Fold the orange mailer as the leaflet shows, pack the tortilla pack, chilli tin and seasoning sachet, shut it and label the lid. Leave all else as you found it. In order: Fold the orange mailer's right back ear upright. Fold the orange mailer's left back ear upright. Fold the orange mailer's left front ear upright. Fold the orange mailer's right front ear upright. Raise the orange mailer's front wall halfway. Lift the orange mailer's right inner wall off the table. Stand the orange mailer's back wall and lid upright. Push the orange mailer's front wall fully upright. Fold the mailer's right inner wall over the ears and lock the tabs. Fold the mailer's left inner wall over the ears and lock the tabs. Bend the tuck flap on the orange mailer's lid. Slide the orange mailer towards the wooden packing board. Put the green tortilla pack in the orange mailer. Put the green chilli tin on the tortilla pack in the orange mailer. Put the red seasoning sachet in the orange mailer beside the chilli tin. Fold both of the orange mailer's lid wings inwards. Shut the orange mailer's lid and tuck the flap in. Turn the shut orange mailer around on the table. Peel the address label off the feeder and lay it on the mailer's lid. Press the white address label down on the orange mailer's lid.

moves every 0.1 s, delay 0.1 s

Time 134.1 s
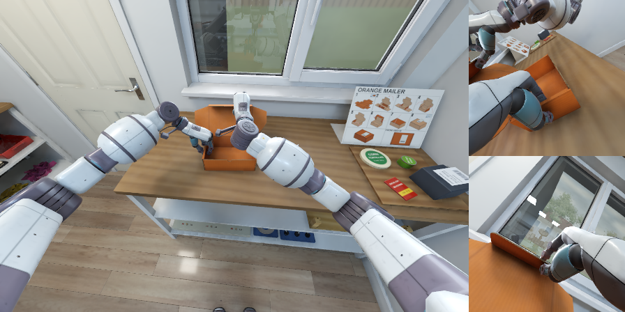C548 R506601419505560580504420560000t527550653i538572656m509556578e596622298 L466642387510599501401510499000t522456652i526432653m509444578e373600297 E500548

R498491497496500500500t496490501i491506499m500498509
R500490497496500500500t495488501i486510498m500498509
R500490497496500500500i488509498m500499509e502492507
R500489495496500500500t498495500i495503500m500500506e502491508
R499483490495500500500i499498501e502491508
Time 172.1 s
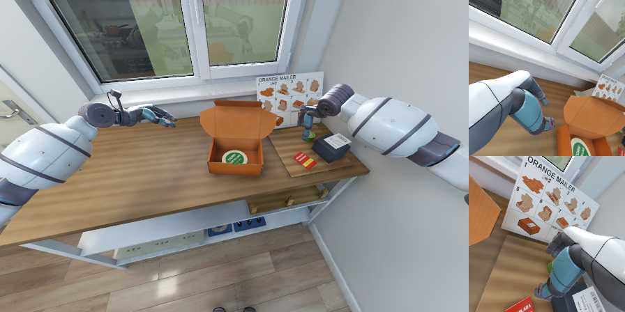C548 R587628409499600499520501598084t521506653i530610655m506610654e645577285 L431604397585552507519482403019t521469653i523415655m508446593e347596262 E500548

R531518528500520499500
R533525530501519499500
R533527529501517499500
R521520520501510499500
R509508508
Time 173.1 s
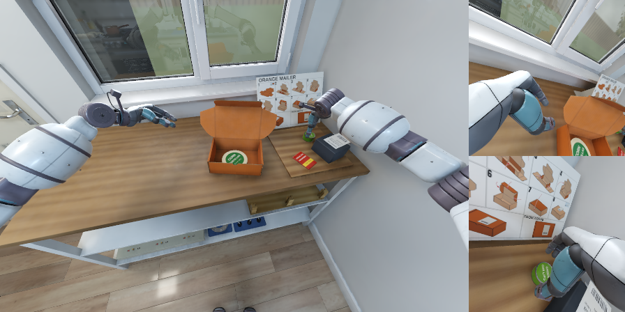C548 R603639423500600500548500588084t521506653i530610655m506610654e637583293 L431605397585552507519482403019t521469653i523415655m508446593e347596262 E500548

hold
R503510499t500504500i500497500m500497500e501500498
R506520498t500502500i500499500m500499500e501504496
R506527498500501500500t500508500i500496500m500497500e500508496
R502525499t500502500i500498500e498509498
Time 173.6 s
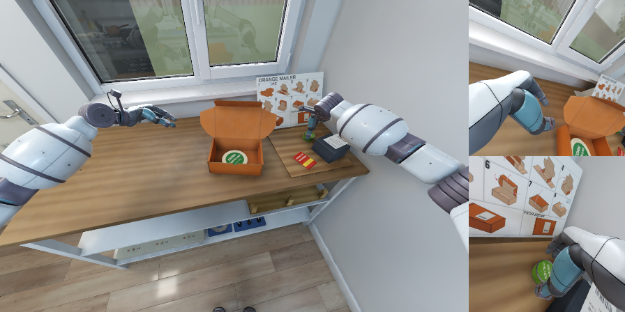C548 R605645422500600500548500588078t521509653i530608655m506608654e637584292 L431605397585552507519482403019t521469653i523415655m508446593e347596262 E500548

R500515500t500504500i500497500
Rt500498500i500499500
R500499500
Rt500501500i500499500m500498500
Rt500506500i500495500m500495500
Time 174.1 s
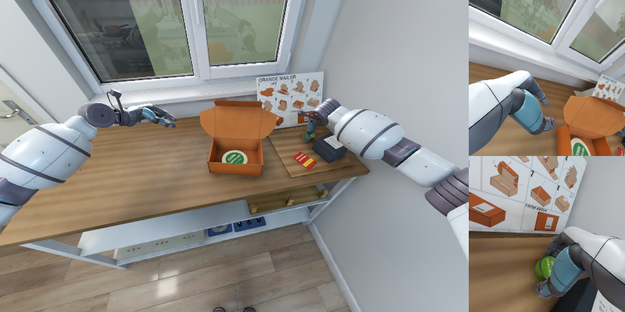C548 R605649422500600500549500587075t521510653i530606655m506606654e637586292 L431604397585552507519482403019t521469653i523415655m508446593e347596262 E500548

Rt500509500i500492500m500492500
Rt500511500i500490500m500490500
Rt500509500i500490500m500490500
Rt500502500i500498500m500499500
Rt501506499i500497499m500500499
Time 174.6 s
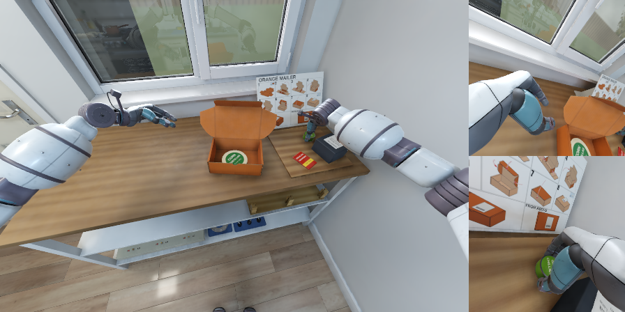C548 R605649422500600500549500587054t521521653i530595655m506596655e637586292 L431604397585552507519482403019t521469653i523415655m508446593e347596262 E500548

Rt501514498i500494499m500498499
Rt501514498i500492499
Rt500516498i500488499m500492499
Ri500487498
Rt501516497m500491499
Rt501517497
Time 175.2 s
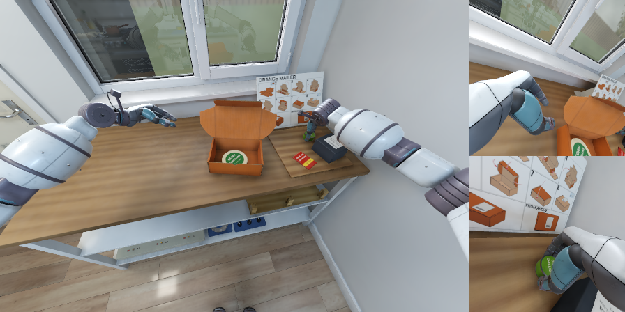C548 R605649422500600500549500587050t521523653i530593654m506595654e637586292 L431604397585552507519482403019t521469653i523415655m508446593e347596262 E500548

Rt501518497m500493499
hold
R500496500
R500491500
R500480500
R500470500
R500458500
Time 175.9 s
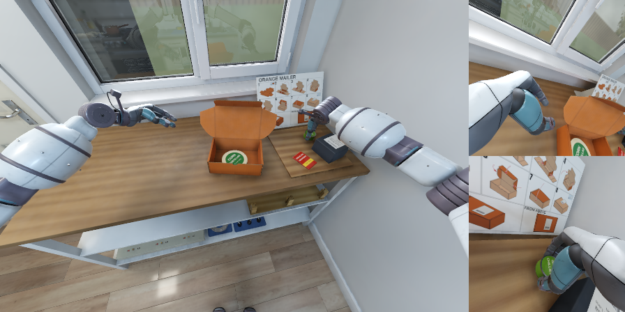C548 R604644422500600500549500587050t521523653i530593654m506595655e638583292 L431604397585552507519482403019t521469653i523415655m508446593e347596262 E500548

R500455499e506482502
R499468500
R499487500
hold
hold
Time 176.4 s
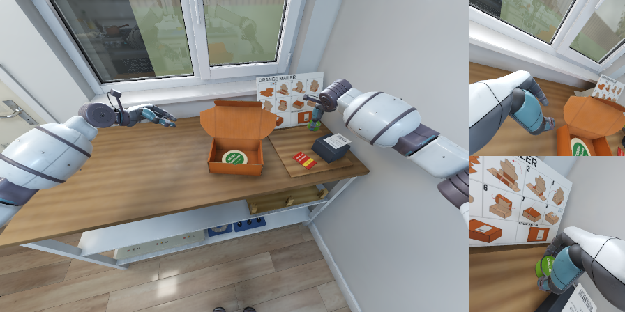C548 R604629422500600500549500587050t521523653i530593654m506595655e639579293 L431605397585552507519482403019t521469653i523415655m508446593e347596262 E500548

hold
hold
R483498486500496500500
R466496472500492500500
R457495464500490500500
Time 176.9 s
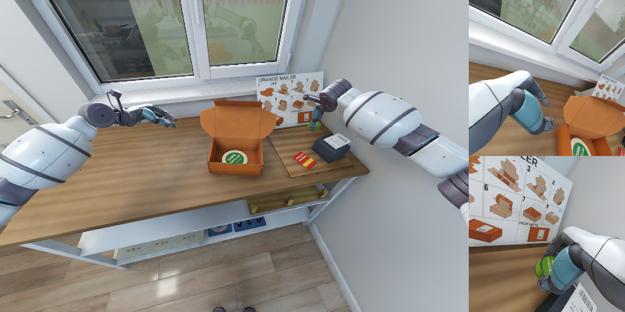C548 R598629417500600500544500590050t521523653i530593654m506595655e641579290 L431605397585552507519482403019t521469653i523415655m508446593e347596261 E500548

R458493464500491500500e510498488
R457494464500490500500e508498490
R457494464499490500500e506499492
R456495464499490501500e504501494
R456495465499491501500e502501496
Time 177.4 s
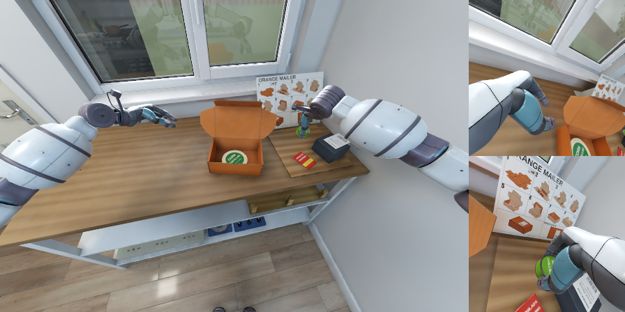C548 R579626401501600501530499595050t521523653i530593654m506595655e645579285 L431605397585552507519482403019t521469653i523415655m508446593e347596262 E500548

R456495466499491501500e500502499
R456495468499490500500e497502503
R455497471499491500500e493505507
R453496476499491500500e489506512
R451497481499492500500e484508516
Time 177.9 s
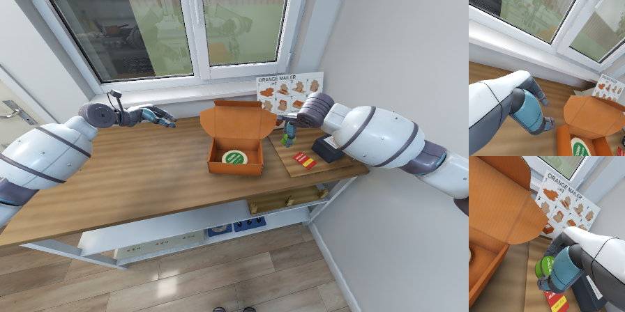C548 R556624385500600501515499599050t521523653i530593654m506595655e643581287 L431605397585552507519482403019t521469653i523415655m508446593e347596262 E500548

R450499485499492500500e480509520
R449499489500493501500e476510523
R448500493500493501500e472511525
R447500498499494500500e467511528
R445500501499494500500e463509529
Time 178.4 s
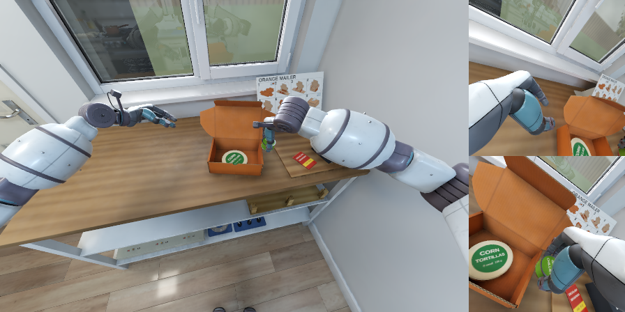C548 R528623379500600500500500600050t521523653i530593654m506595655e630586299 L431604397585552507519482403019t521469653i523415655m508446593e347596262 E500548

R445502502500494500500e462509529
R445503503500494500500e461509527
R445503504500495500500e459508526
R445504504501496501500e458508524
R448514503501497501500e459511519
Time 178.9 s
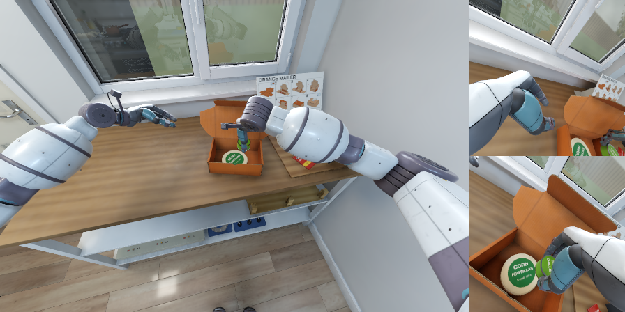C548 R502625381500600500492500600050t521523653i530593654m506595655e609590313 L431604397585552507519482403019t521469653i523415655m508446593e347596262 E500548

R454521503500498500500
R471514502
hold
R500500500
hold
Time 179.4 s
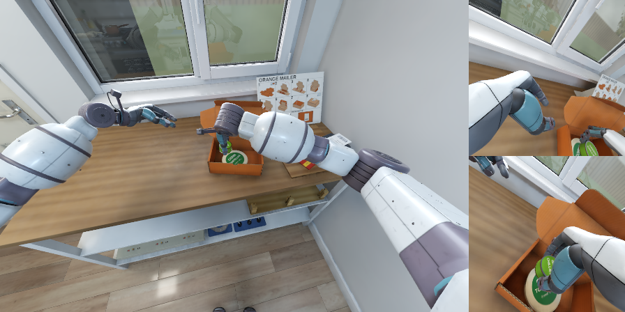C548 R487631381500600500489500599050t521523653i530593654m506595655e599594317 L431605397585552507519482403019t521469653i523415655m508446593e347596262 E500548

R501502500
R500515500
R499529500
R499534500e500514492
R500530500e501511493
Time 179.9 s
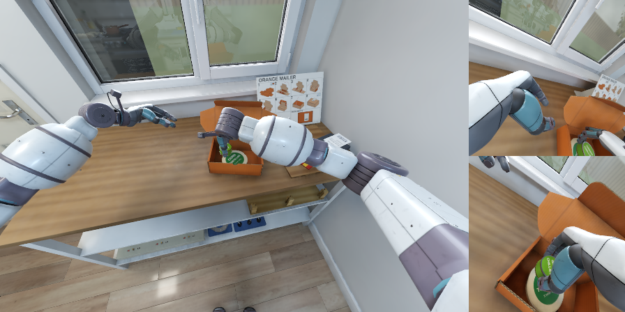C548 R487640381500600499489501599050t521523653i530593654m506595655e598598315 L431605397585552507519482403019t521469653i523415655m508446593e347596262 E500548

R501522500e501508495
R500518499t501514498i499492499m501494498e501507496
R500510500t500505500i500497500m500498500
R500503500t500499500i500501500m500501500
hold
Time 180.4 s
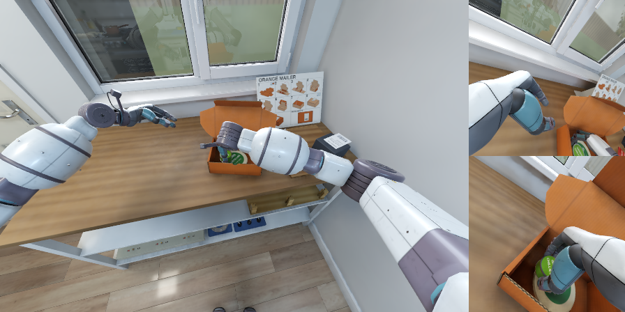C548 R487647382500600500489500599052t521522654i530593655m506595655e598601313 L431604397585552507519482403019t521469653i523415655m508446593e347596262 E500548

Ri500501500m500501500
Rt500499500i500501500m500501500
Rt500497500i500503500m500503500
Rt500493500i500507500m500507500
Rt500491500i500509500m500508500
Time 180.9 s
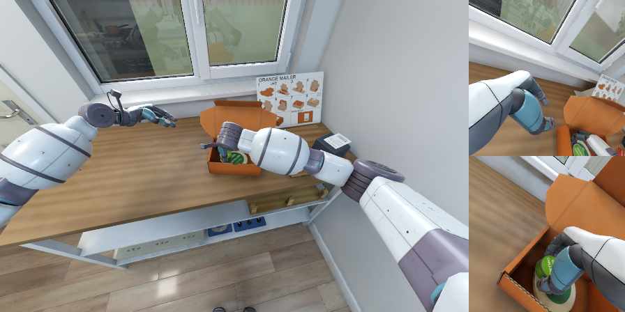C548 R487647381500600500489500599060t521518653i530598655m506599655e598601313 L431605397585552507519482403019t521469653i523415655m508446593e347596262 E500548

Rt500494500i500506500m500505500
hold
Rm500502500
hold
Rm500502499
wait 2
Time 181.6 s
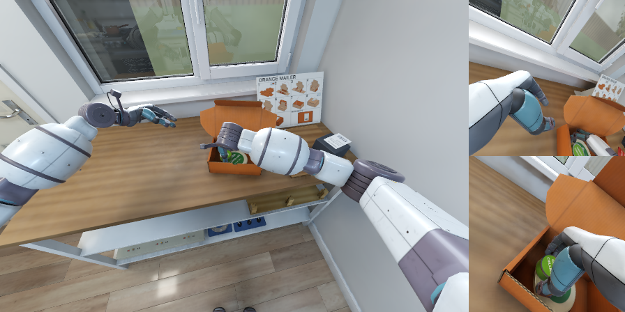C548 R487647381500600500489500599072t521512653i530604655m506605654e598601313 L431604397585552507519482403019t521469653i523415655m508446593e347596262 E500548

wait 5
Rm500500501
hold
hold
R500498500
R500486500
R500471500
R499458500e500482510
R499455499e500480511
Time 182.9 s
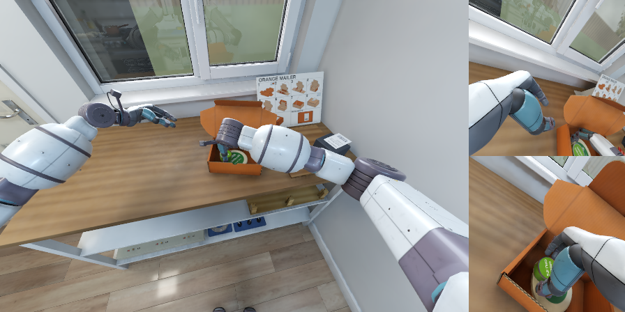C548 R487637381500600500489500599072t521512653i530604655m506605655e598597315 L431604397585552507519482403019t521469653i523415655m508446593e347596262 E500548

R500469500e500485508
R500488500
hold
hold
R523497498500503500500t500498500i500502500m500502500
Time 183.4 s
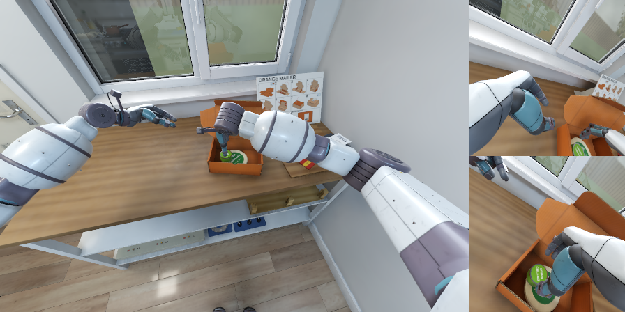C548 R487629382500600500489500599072t521512653i530604655m506605655e598593317 L431605397585552507519482403019t521469653i523415655m508446593e347596262 E500548

R546493496500507500500t500495500i500506500m500505500
R560491495500509500500t500492500i500508500m500507500e545493478
R560491495500509500500e543490478
R559491496500509500500e542489477
R557492496500508500500e540490475
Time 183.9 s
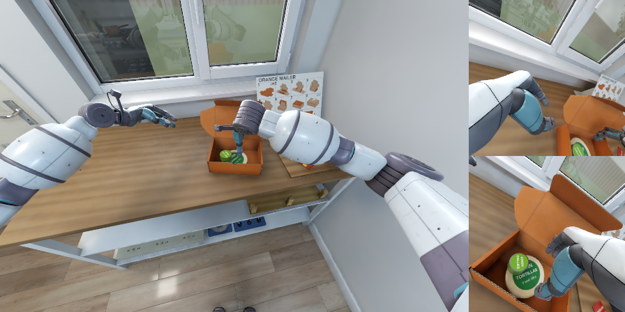C548 R513625380499600501503500600087t521504653i530612655m506612655e618590307 L431604397585552507519482403019t521469653i523415655m508446593e346596262 E500548

R555493497500509500500e537490475
R554495498499510499500e533490475
R553499498499512499500e528491477
R551501500500513500500e526492477
R548505501500514500500e522495479
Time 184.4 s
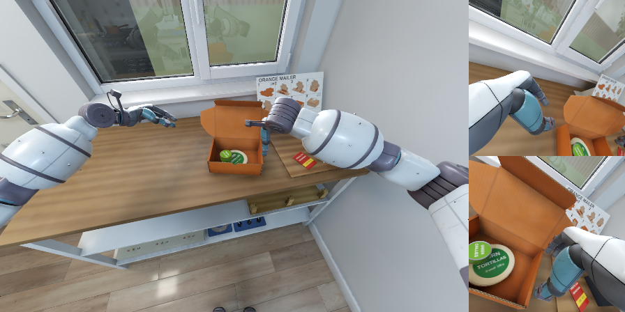C548 R538624378500600500520500598088t521503653i530612655m506612655e635586294 L431604397585552507519483403019t521469653i523415655m508446593e347596262 E500548

R545507503500515500500e517497482
R543510503500516499500e513498485
R542514504500517499500e510500487
R540516506500519499500
R538519507500520500500
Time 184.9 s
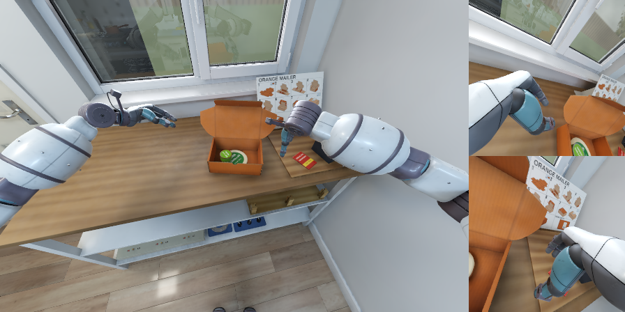C548 R561628380500600500546500589088t521503653i530612655m506612655e642585286 L431604397585552507519482403019t521469653i523415655m508446593e347596262 E500548

R536520508500520500500
R536521507500520499500
R536521508500520499500e499505497
R534519507500519499500e499504498
R522512504500513500500
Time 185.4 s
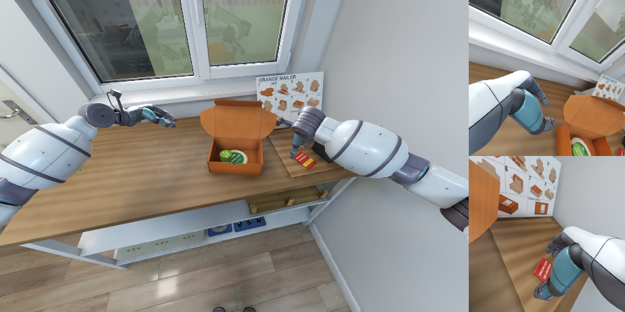C548 R581640384500600500576500565088t521503653i530612655m506612655e642589283 L431605397585552507519482403019t521469653i523415655m508446593e347596262 E500548

R508505501
hold
hold
hold
hold
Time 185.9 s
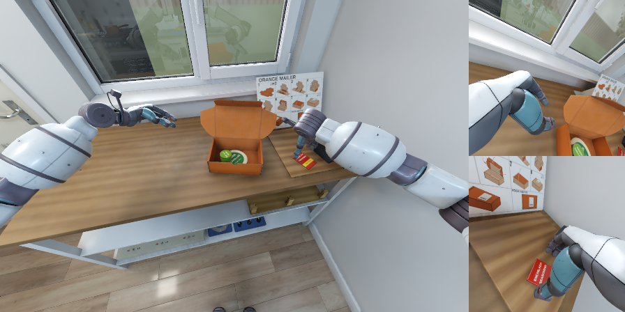C548 R583641384499600500579500561088t521503653i530612655m506612655e642589283 L431605397585552507519482403019t521469653i523415655m508446593e347596262 E500548

R501515501500502499500
R501527501500504499500
R501531500
R501520501500502500500
R501510500
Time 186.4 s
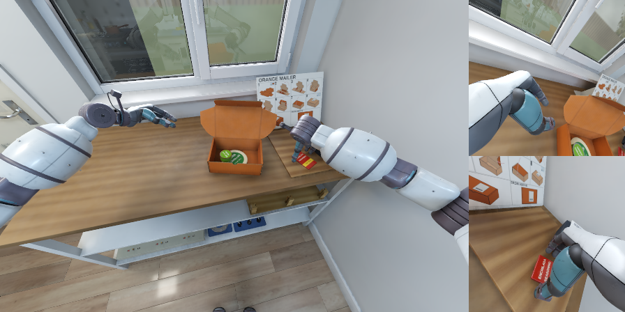C548 R584650384500600500581500558088t521503653i530612655m506612655e640593283 L431605397585552507519482403019t521469653i523415655m508446593e347596262 E500548

R500505499m500501500
hold
Rt500501500i500498500m500498500
Rt500504500i500495500m500494500
Rt500508500i500492500m500491500
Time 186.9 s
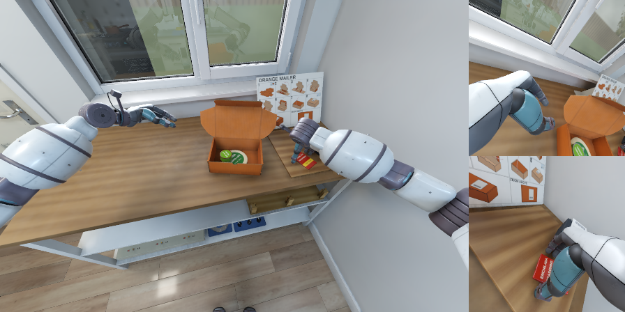C548 R584651385500600500582500557087t521504653i530610655m506612654e640594283 L431605397585552507519482403019t521469653i523415655m508446593e347596262 E500548

Rt500511500i500490500m500488500
Rt500512500i500490500m500489500
Rt500512500i500495500m500496500
Ri500495500m500496500
Rt501502500i500498500m500499500
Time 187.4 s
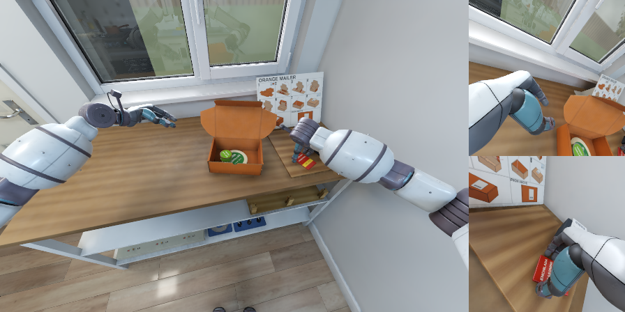C548 R584651385500600500582500558069t521512653i530601655m506600654e640594283 L431605397585552507519482403019t521469653i523415655m508446593e347596262 E500548

Rt501503500i500496500
Ri500497500
Rt501505500i500496500m500498500
hold
hold
hold
hold
Rt500505500m500497500
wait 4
R496503499499498499500
R491502498499496499500e500498502
R485501497500491500500t500505500i500497500m500496500e502496500
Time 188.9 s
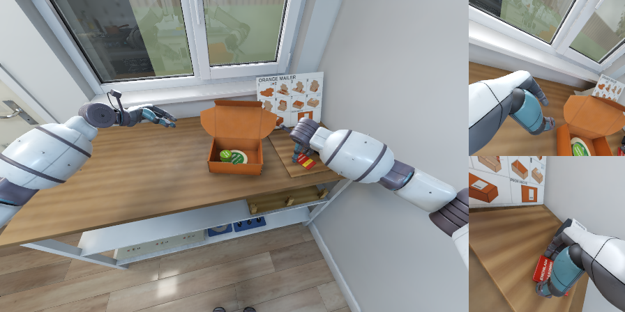C548 R583650384500600500581500559065t521513653i530598655m506599655e639593284 L431605397585552507519482403019t521469653i523415655m508446593e347596262 E500548

R482501496500485500500
R481501495500481500500
R481501495500480500500
R481501495500479500500
R480502496500479500500
